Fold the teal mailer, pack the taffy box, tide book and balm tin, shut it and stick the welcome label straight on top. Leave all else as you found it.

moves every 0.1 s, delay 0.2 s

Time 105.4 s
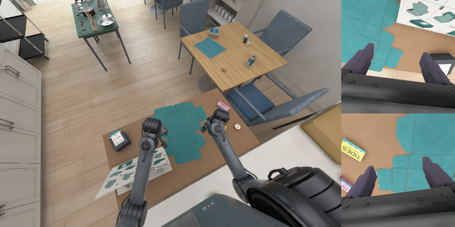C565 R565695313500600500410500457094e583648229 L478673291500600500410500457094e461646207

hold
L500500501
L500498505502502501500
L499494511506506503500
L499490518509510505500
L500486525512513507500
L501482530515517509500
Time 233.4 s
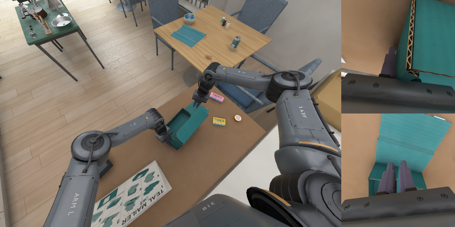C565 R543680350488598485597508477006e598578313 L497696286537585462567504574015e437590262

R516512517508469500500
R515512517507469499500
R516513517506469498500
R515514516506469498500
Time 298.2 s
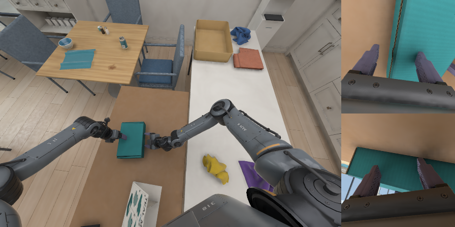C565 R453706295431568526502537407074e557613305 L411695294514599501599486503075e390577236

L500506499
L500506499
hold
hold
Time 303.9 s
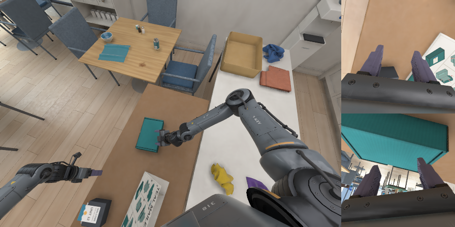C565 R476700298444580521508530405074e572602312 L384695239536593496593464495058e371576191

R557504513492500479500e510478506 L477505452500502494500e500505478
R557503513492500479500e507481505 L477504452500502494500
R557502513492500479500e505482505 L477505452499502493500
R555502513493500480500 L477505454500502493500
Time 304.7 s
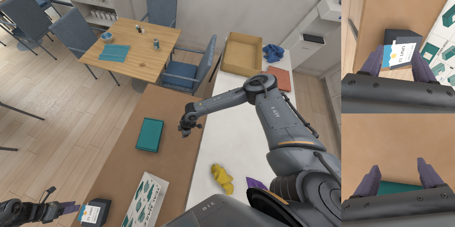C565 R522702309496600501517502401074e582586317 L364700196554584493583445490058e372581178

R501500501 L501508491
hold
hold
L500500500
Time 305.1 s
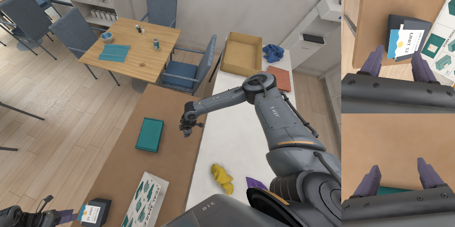C565 R524702310500600500517500401074e581585317 L362704188557582493581443489058e373587180

L501501499
L503503499
L505507499
L507511499
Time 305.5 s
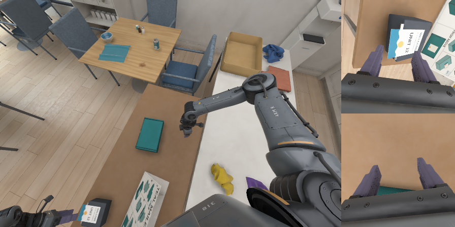C565 R524702310500600500517500401074e581585317 L362704188557582493581443490058e373587179

L509513498
L510514498
L510513498
L508511500
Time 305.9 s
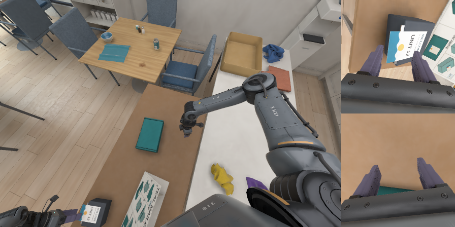C565 R524702310500600500517500401074e581585317 L366709187557582493581443490058e374589179

L506507500500500500488
L502503500
L499500499500500500476
hold
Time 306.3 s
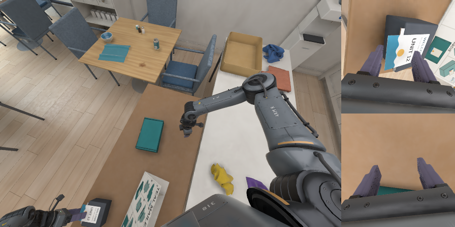C565 R524702310500600500517500401074e581585317 L369713187557582493581443490058e374592179

L499499500500500500466
L500498500
L502499500500500500483
L502500500
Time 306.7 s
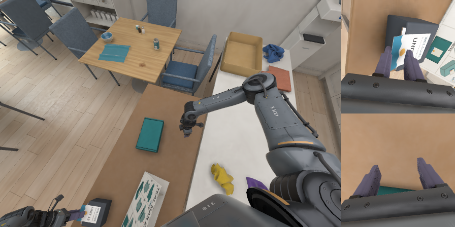C565 R524702310500600500517500401074e581585317 L368712187557582493581443490023e375592179

L504500499500500499489
L503499500
L501501500
hold
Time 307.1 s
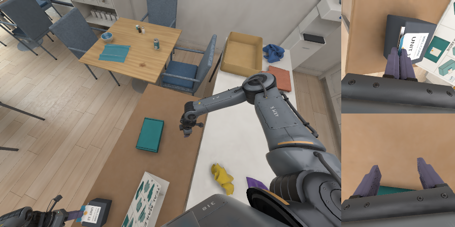C565 R524703310500600500517500401074e581586317 L368711187557582493581442490005e374591178

L498505500500501502500
hold
L498505500
hold
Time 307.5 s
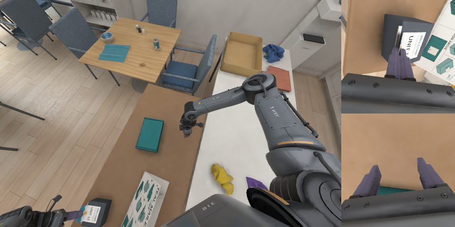C565 R524703310500600500517500401074e581585317 L368710187559580493580441490003e374591179

hold
hold
L497500500
L496496500
L493493501
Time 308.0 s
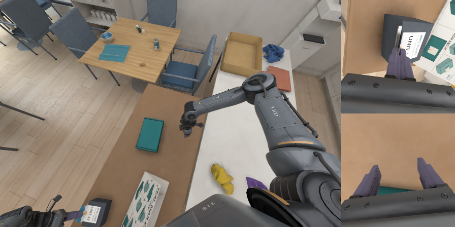C565 R524703310500600500517500401074e581585317 L368710187559580493580440490002e374591179

R498500500 L492489501
L496489500
L499489500
L499483501
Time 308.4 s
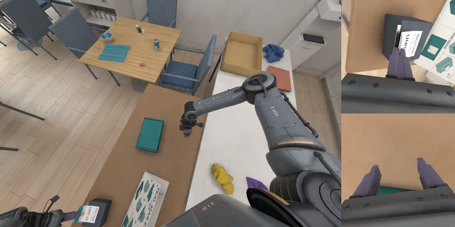C565 R524702310500600500517500401074e581585317 L367706187557582493581442490000e373588177

L499477500
L499474500
L500474500
L501474500
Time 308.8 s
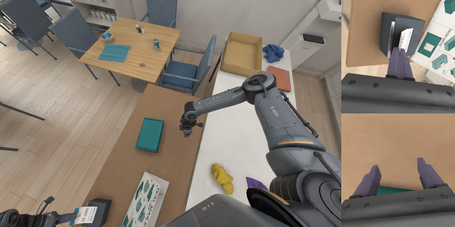C565 R524702310500600500517500401074e581585317 L366699187557582493581443489000e372582173

L501476499
L500481500
L500487501
L500493500
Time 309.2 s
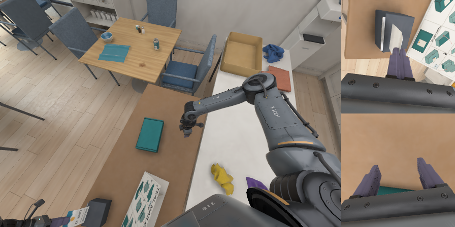C565 R524703310500600500517500401074e581585317 L366688187556582493582443489000e372576166

hold
hold
hold
L502490504
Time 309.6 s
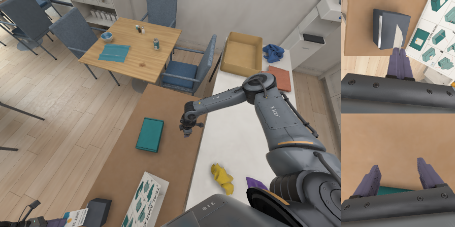C565 R524703310500600500517500401074e581585317 L366684187557582493581443489000e373574164

L504481511
L509483526
L515491540
L520497546
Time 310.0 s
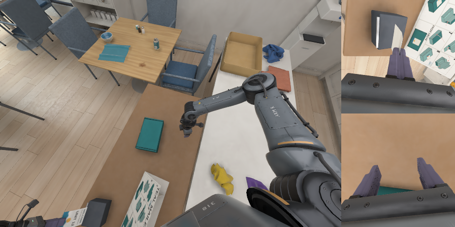C565 R524703310500600500517500401074e581585317 L367680189557582493581443490000e373573162

L521500546500501500500
L523502544
L524502545
L525502543
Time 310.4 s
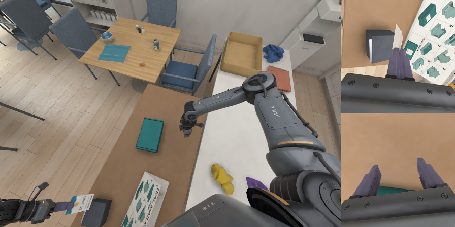C565 R524703310500600500517500401074e581585317 L375677208557582492581443489000e372573168

L526502543501500500500e498502525
L527503542
L527502542501501500500
L529502541
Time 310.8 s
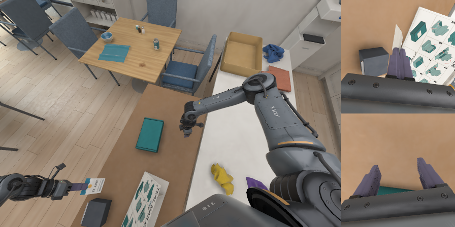C565 R524703310500600500517500401074e581585317 L386678228557582492581443488000e371575179

L530502541
L530502540
L530502540
L532502539
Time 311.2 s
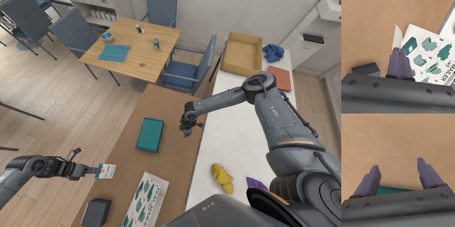C565 R524702310500600500517500401074e581585317 L399679246557582492581443487000e371578192

L533502538500501500500
L533502537
L535502536
L536502535501500500500
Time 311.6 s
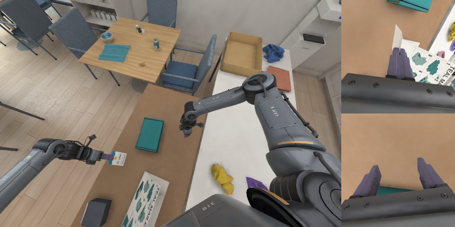C565 R524702310500600500517500401074e581585317 L413680264557582491581443487000e375582207

L537502534
L537502533
L538501532500501500500
L540501530
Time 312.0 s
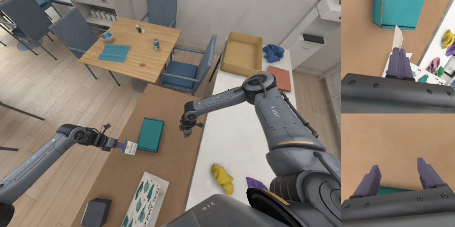C565 R524702310500600500517500401074e581585317 L429681280557582492581443486000e382586221

L542502528e524504530
L542505526501500500500
L540507524
L529511517
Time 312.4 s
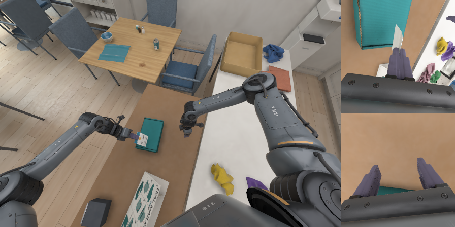C565 R524702310500600500517500401074e581585317 L447682293557582491581443486000e392589235

L516514509
L505509503
L501503501
hold
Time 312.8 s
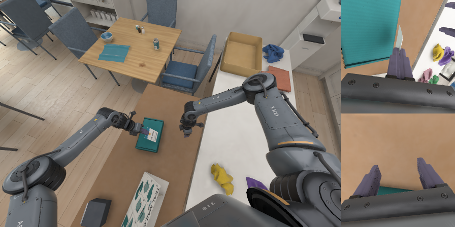C565 R524702310500600500517500401074e581585317 L460686301557582491581443485000e402593244

L500500500
L500500500
L499505500
L499510500
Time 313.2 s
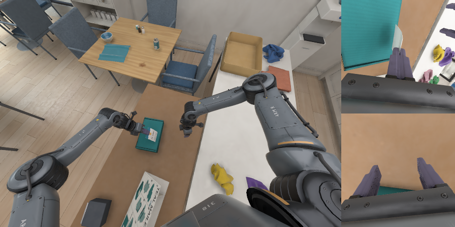C565 R524702310500600500517500401074e581585317 L460687301557582491581443485000e403594244

L500512499
L498512499
L490513501501500500500
L483516503
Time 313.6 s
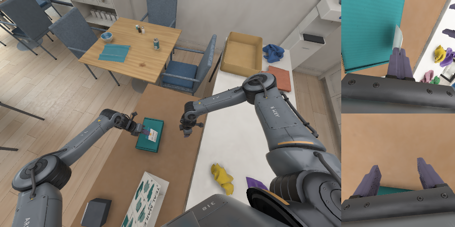C565 R524702310500600500517500401074e581585317 L460691301557582492581443485000e404595244

L482519504
L485521503
L488522502
L490522502500500500540
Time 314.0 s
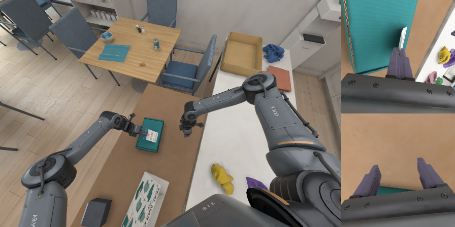C565 R524702310500600500517500401074e581585317 L454698302557582492580443484000e407598245

L495513501500500500540
L499503501500500500540
L499500500500500501538
hold
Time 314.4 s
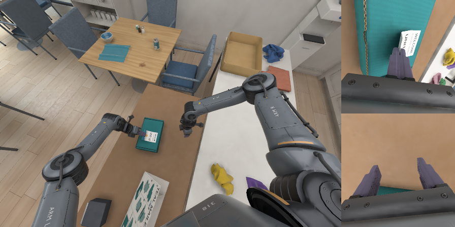C565 R524702310500600500517500401074e581585317 L450706303557582492580442484006e414602248

hold
hold
hold
hold
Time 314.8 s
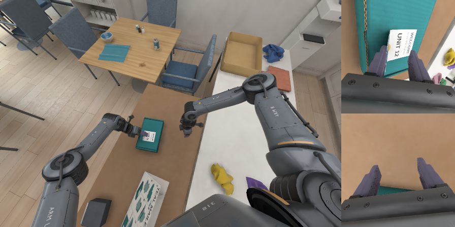C565 R524702310500600500517500401074e581585317 L450706303557582492581443484044e414602248

hold
hold
hold
hold
hold
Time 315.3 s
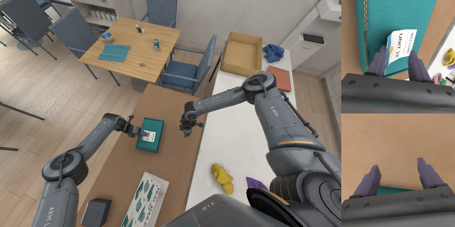C565 R524702310500600500517500401074e581585317 L450706303556582492581443484044e414602248

L499499501
L493496502
L486492503
L482490503
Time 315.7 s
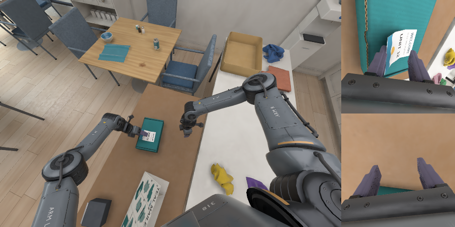C565 R524702310500600500517500401074e581585317 L449706303557582492581443484044e414602248

L483491503
L490495502
hold
hold
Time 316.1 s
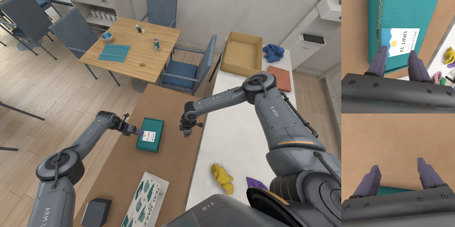C565 R524702310500600500517500401074e581585317 L442702305556582492581443485044e412599248

hold
hold
L499495500500500501460
L500492500500500503460
L508498499501500509460
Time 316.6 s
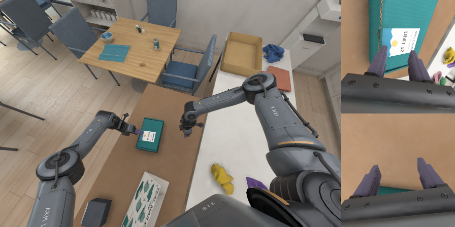C565 R524702310500600500517500401074e581585317 L442702305556582492581443484044e412599248

L519506497502500514500
L524509496503500517500
L523509496503500518469
L522509496503500517500
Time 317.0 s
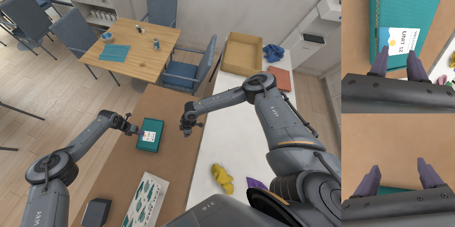C565 R524702310500600500517500401074e581585317 L446701304546589493587454484031e408597247

L522510496503501517500
L522511496503500518500
L522511496503500517500
L517511497502500512500
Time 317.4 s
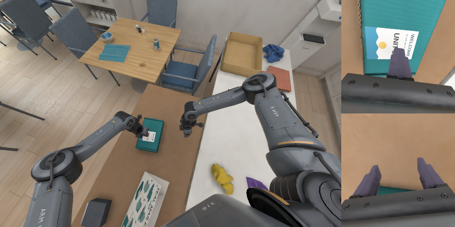C565 R524702310500600500517500401074e581585317 L456706302520598497596480482000e413597249

L510511498501500508500
L504510498
L502507500
L499506500
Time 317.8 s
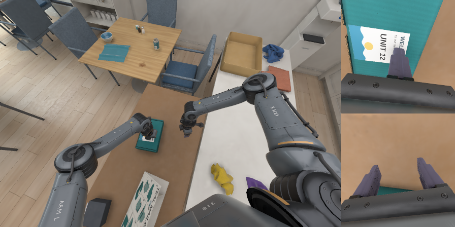C565 R524702310500600500517500401074e581585317 L463711301501600500598499482000e424599254

L499506500
L500506500
L501505500
L501501500
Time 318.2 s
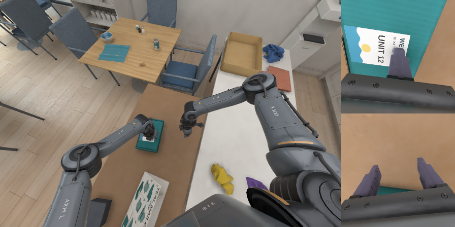C565 R524702310500600500517500401074e581585317 L464714301500600500598500482000e426601254

L498497500
L488497502
L477499505
L482502503
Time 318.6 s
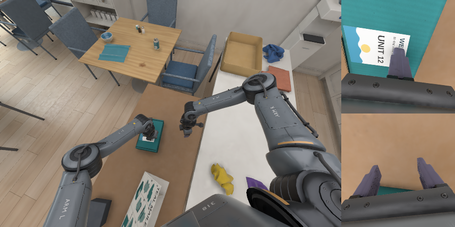C565 R524703310500600500517500401074e581585317 L463713301500600500598500481000e425601254

L495503501
L501505500
L500504500
L500500500
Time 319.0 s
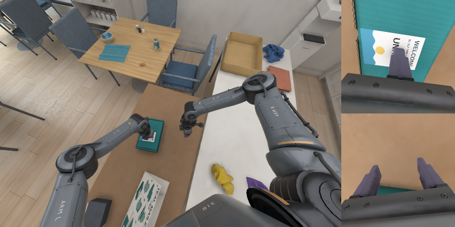C565 R524702310500600500517500401074e581585317 L457714302500600500598500482000e423600253

L498496500
L487496503
L476499505
L482502504
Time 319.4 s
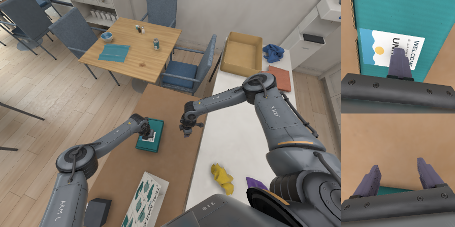C565 R524702310500600500517500401074e581585317 L457713302500600500598500482000e422600253

L495505501
L501506500
L500504500
L500500500
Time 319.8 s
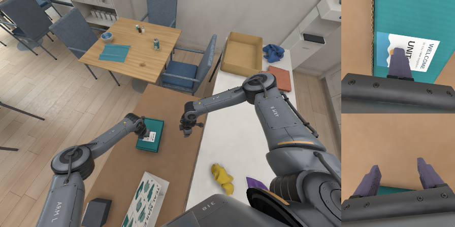C565 R524702310500600500517500401074e581585317 L450714303500600500598500482000e420600252

L498496500
L488496502
L478498505
L483502504
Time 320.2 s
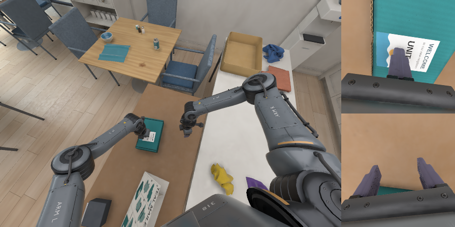C565 R524702310500600500517500401074e581585317 L450713303500600500598500481000e420599252

L495504501
L501506499
L501505500
L500504500
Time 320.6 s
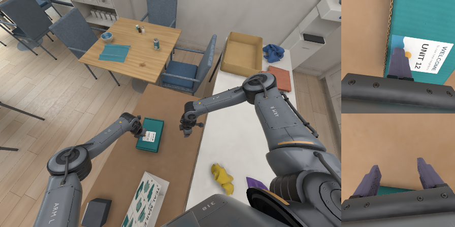C565 R524702310500600500517500401074e581585317 L443714305500600500598500482000e418599252

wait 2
L500501500
L500498500
L500495500
L498492499500500500540
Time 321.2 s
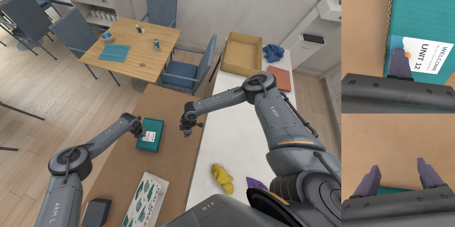C565 R524703310500600500517500401074e581585317 L444714305500600500598500481000e418599251

L486484491500500500540
L472478481500500500540
L461482474500500500540
L458491471499500500540
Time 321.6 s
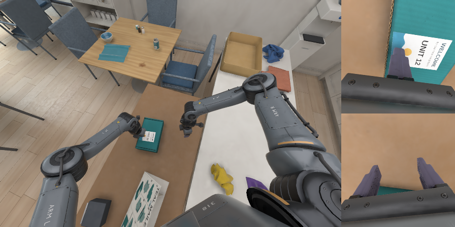C565 R524702310500600500517500401074e581585317 L441710303500600500598500481000e413596250

L458496470499500500540
L457497470500500500540
L456497470500500500540
L457497471500500500533e474488470
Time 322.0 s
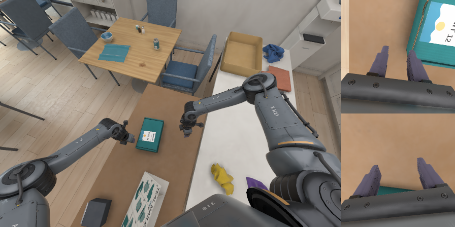C565 R524702310500600500517500401074e581585317 L423705291500600500598500481047e396590238

L458497471e477487471
R500500500500500500519 L459497472
L467499477
L478499484
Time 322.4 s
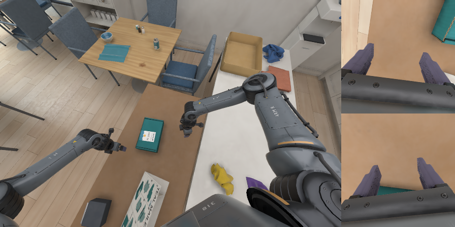C565 R524702310500600500517500401074e581585317 L404703277500600501598501481094e384585225

L490499493
L497500498
hold
hold
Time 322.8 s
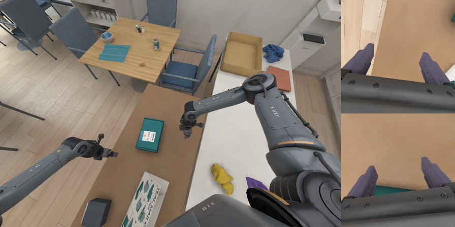C565 R524702310500600500517500401094e581585317 L394702270500600500598500481094e379583216

hold
hold
hold
hold
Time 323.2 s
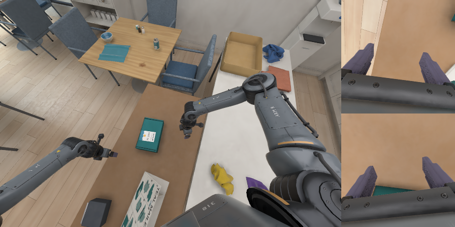C565 R524702310500600500517500401093e581585317 L393703270500600500598500481094e379583216

hold
hold
hold
hold
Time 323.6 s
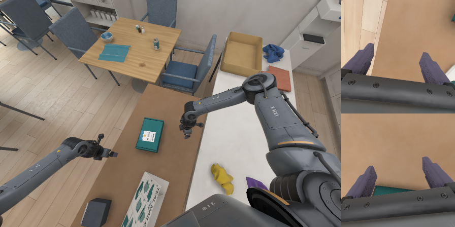C565 R524702310500600500517500401093e581585317 L394703270500600500598500481094e379583216

done
